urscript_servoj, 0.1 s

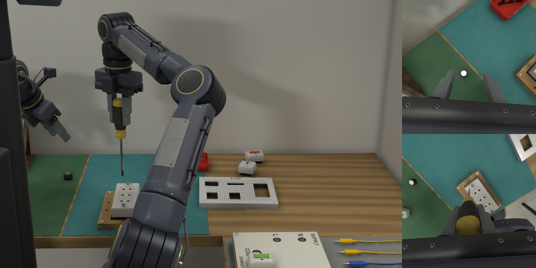R joints -15 48 56 59 -48 106 -109, 462 37 224, 0 1 -100, -21 -98 -1, 29. L joints 57 15 64 103 153 -43 -14, 510 241 143, 49 -25 -84, -45 -89 0, 50. Torso joints 394. Base. Camera -839 -609 726, 89 30 -35, 32 -95 0
servoj([-0.2536, 0.8370, 0.9759, 1.0312, -0.8416, 1.8527, -1.9093]) # right
rq_move(188) # right
servoj([0.9962, 0.2674, 1.1204, 1.7919, 2.6718, -0.7565, -0.2433]) # left
rq_move(139) # left
set_torso([0.394])
set_base([0.000, 0.000, 0.0000])

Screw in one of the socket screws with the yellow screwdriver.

servoj([-0.2497, 0.8368, 0.9757, 1.0386, -0.8411, 1.8454, -1.9067]) # right
rq_move(255) # right
set_base([0.000, 0.000, -0.0001])
